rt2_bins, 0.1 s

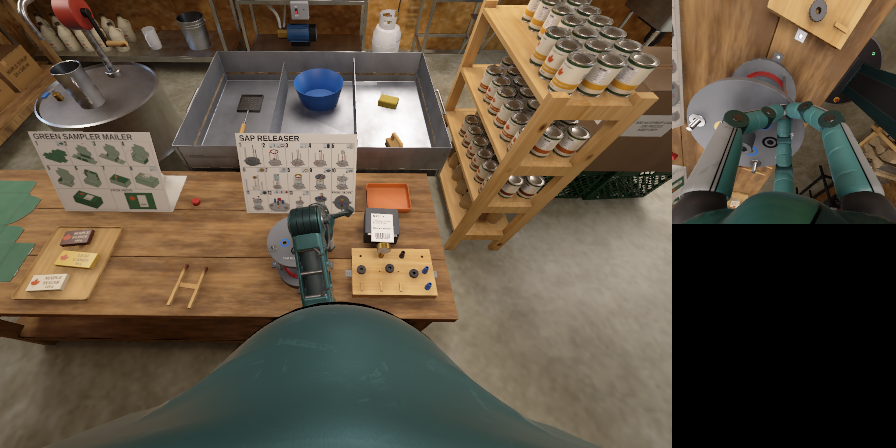R 472 61 201, 1 0 -100, -100 9 -1, 6, tips 0 -10 152, 10 6 153, -10 6 153. Base. Head 1 57. Camera 98 2 900, 54 1 -84, 3 -100 0

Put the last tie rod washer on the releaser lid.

0 128 128 128 128 128 128 254 128 120 131 137 133 133 119 133 133 128 128 128 128 128
